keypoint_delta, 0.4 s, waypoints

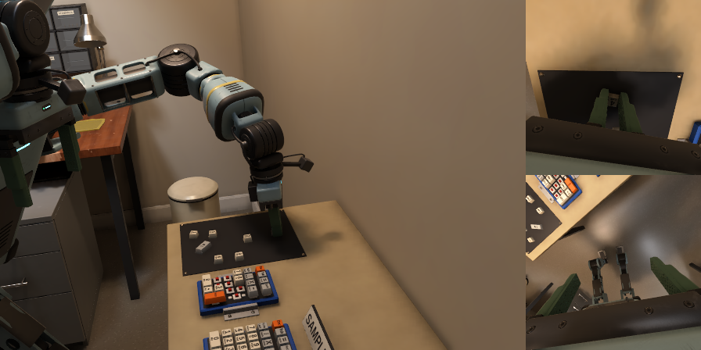R -323 264 634, 0 100 0, -21 0 -98, 110. L -3 531 924, 10 100 -1, -2 -1 -100, 17. Base. Camera 546, -3 40 92, 100 6 0

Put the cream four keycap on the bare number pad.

R500500500 L500480496498500503502500493 B500500500
